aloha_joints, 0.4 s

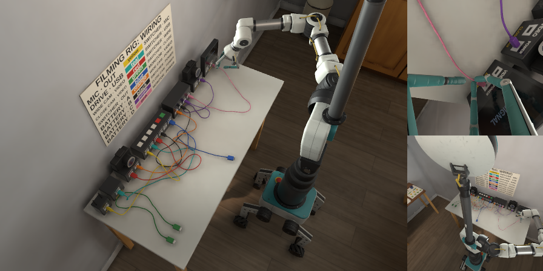R joints 109 65 -106 93 -98 60 -154, 679 -343 45, 44 3 -90, 89 8 44, 15, tips 0 -29 167, 6 1 199, -7 0 199. Torso joints 247. Base. Camera 146 858 1367, 25 -47 -85, -88 -47 0
[1.897, 1.130, -1.853, 1.622, -1.703, 1.045, -2.683, 0.08, 0.000, -0.029, 0.167, 0.006, 0.001, 0.199, -0.007, 0.000, 0.199, 0.247, 0.000, 0.000, 0.000]

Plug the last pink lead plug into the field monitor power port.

[1.892, 1.117, -1.851, 1.601, -1.698, 1.042, -2.691, 0.17, 0.000, -0.029, 0.167, -0.017, -0.002, 0.190, 0.016, -0.003, 0.190, 0.247, 0.000, 0.000, 0.000]
